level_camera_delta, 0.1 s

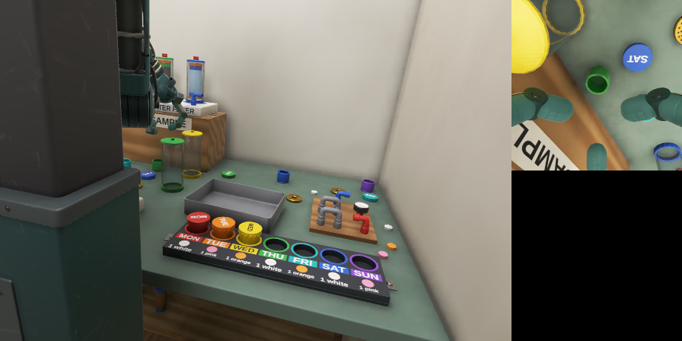R -261 187 855, -4 98 19, -94 3 -34, 46, tips 0 -31 136, 27 16 136, -27 16 137. Base. Camera 317, 3 31 95, 100 -9 0

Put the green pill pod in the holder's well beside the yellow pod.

R489550521499507499501t500500501i500500500m500500500 B500500500
